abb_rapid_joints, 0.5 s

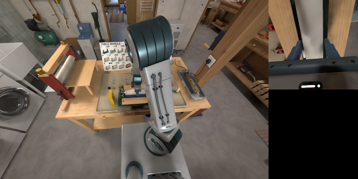R joints -39 22 -28 131 21 31 -96, 420 93 124, 1 0 -100, -100 -1 -1, 56. Torso joints 600. Base. Camera -4 145 741, 59 -4 -81, -7 -100 0
MoveAbsJ [-39.3,22.3,-28.4,130.6,21.0,30.9,-95.9], vmax, fine, tool0;
g_MoveTo 56.1;
Set_torso [599.5];
Set_base [0.0,0.0,0.0];

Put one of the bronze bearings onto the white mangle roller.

MoveAbsJ [-40.8,19.6,-30.0,130.2,18.4,33.6,-93.8], vmax, fine, tool0;
g_MoveTo 57.5;
Set_base [0.0,0.1,0.0];
